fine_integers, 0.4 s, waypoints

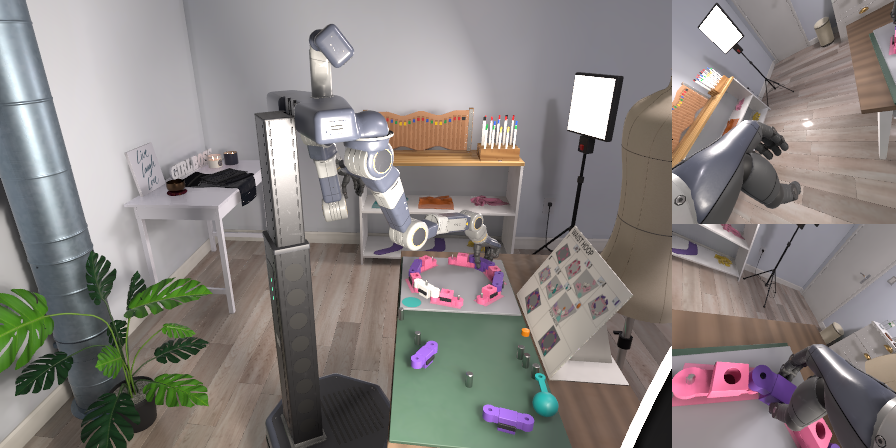R 615 -34 45, 1 0 -100, 97 26 1, 30, tips 15 21 124, 22 66 125, 8 66 124, -10 43 56, -22 42 51. L 299 471 212, 0 0 -100, -100 -8 0, 49, tips 15 -15 124, 21 -79 125, 4 -79 125, -12 -79 122, -28 -81 109. Base. Camera -399 -1278 849, 31 87 -38, 94 -35 -4
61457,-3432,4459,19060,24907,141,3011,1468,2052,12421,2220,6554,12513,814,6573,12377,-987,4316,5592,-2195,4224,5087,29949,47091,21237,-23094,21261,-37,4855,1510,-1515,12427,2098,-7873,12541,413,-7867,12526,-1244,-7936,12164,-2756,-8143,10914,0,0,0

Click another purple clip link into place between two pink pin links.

61172,-3598,4008,19081,24997,-82,1522,2086,6911,10255,2008,4227,11646,548,4464,11399,-1004,4300,5582,-2144,4182,5117,30335,47120,21147,-23121,21283,11,4883,1526,-1465,12407,2095,-7898,12551,414,-7820,12538,-1246,-7918,12161,-2749,-8128,10915,15,10,5
